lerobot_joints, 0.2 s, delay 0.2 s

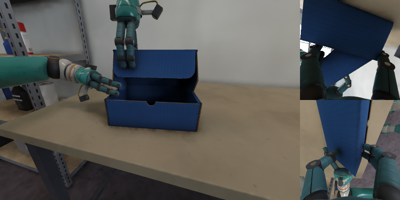R joints 121 25 -78 60 102 -94 -114, 546 52 945, -7 0 -100, -99 7 7, 53, tips 0 -33 145, 12 37 146, -12 36 147. L joints 69 43 -33 59 131 -80 -164, 575 87 864, -14 -96 -25, 97 -8 -24, 126, tips 0 77 145, 12 -74 147, -12 -74 147. Torso joints 409. Base. Head 0 22. Camera 192 0 975, 93 0 -37, 0 -100 0
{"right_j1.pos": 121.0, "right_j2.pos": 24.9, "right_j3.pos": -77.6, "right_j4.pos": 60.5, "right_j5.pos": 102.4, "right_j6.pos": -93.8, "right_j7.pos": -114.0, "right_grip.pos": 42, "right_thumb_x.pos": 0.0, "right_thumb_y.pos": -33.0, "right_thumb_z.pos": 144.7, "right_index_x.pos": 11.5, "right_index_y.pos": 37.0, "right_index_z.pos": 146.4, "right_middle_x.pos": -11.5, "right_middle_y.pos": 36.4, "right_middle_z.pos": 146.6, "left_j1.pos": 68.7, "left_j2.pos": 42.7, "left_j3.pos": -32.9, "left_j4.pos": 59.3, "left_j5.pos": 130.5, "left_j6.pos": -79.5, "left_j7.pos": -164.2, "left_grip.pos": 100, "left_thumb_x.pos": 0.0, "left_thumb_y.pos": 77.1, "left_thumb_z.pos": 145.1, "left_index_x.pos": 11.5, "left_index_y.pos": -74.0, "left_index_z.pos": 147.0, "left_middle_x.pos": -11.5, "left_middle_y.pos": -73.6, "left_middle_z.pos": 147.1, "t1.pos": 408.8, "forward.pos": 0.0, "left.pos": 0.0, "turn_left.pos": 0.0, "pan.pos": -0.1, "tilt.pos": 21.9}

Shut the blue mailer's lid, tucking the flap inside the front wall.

{"right_j1.pos": 120.7, "right_j2.pos": 24.8, "right_j3.pos": -77.8, "right_j4.pos": 60.2, "right_j5.pos": 102.4, "right_j6.pos": -93.7, "right_j7.pos": -114.2, "right_grip.pos": 30, "right_thumb_x.pos": 0.0, "right_thumb_y.pos": -30.3, "right_thumb_z.pos": 144.1, "right_index_x.pos": 11.5, "right_index_y.pos": 31.4, "right_index_z.pos": 145.9, "right_middle_x.pos": -11.5, "right_middle_y.pos": 32.0, "right_middle_z.pos": 146.1, "left_j1.pos": 74.1, "left_j2.pos": 41.3, "left_j3.pos": -35.5, "left_j4.pos": 52.4, "left_j5.pos": 128.7, "left_j6.pos": -86.8, "left_j7.pos": -166.0, "left_grip.pos": 93, "left_thumb_x.pos": 0.0, "left_thumb_y.pos": 72.0, "left_thumb_z.pos": 147.1, "left_index_x.pos": 11.5, "left_index_y.pos": -73.9, "left_index_z.pos": 147.1, "left_middle_x.pos": -11.5, "left_middle_y.pos": -72.7, "left_middle_z.pos": 147.1, "t1.pos": 408.7, "forward.pos": 0.1, "left.pos": -0.2, "turn_left.pos": 0.0, "pan.pos": 0.0, "tilt.pos": 21.9}
